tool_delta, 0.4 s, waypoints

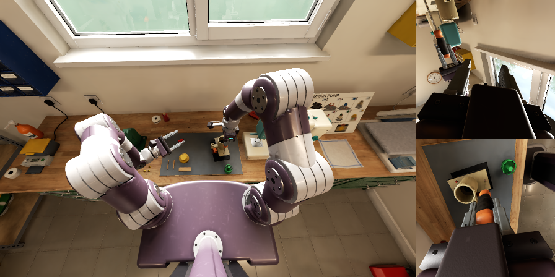R 98 637 371, 0 100 2, 10 2 -100, 29. L -153 626 381, 79 7 61, -56 -35 75, 54. Base. Camera 889, 0 86 52, 100 0 0

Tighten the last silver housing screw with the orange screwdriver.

R500500500500500495472 L500500500500500499500 B499501500
